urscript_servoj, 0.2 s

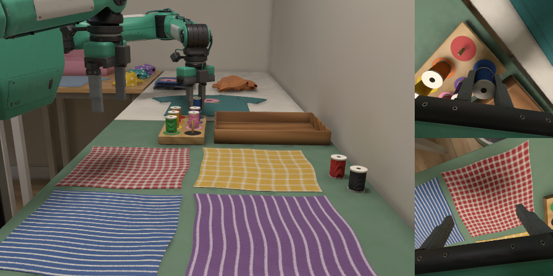R joints 99 53 -83 125 -78 98 -107, 452 -215 156, 0 0 -100, 0 100 0, 110. L joints 96 42 -97 107 93 -86 20, 559 179 64, 0 0 -100, 70 71 0, 30. Torso joints 488. Base. Camera 788 -974 321, -16 94 -29, 99 17 1
servoj([1.7197, 0.9283, -1.4478, 2.1796, -1.3587, 1.7158, -1.8692]) # right
rq_move(0) # right
servoj([1.6783, 0.7381, -1.6901, 1.8731, 1.6267, -1.4979, 0.3542]) # left
rq_move(185) # left
set_torso([0.488])
set_base([0.000, 0.000, 0.0000])

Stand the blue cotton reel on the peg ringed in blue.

servoj([1.6687, 0.7376, -1.6933, 1.8731, 1.6175, -1.4901, 0.3550]) # left
rq_move(199) # left
set_base([0.000, 0.000, -0.0001])
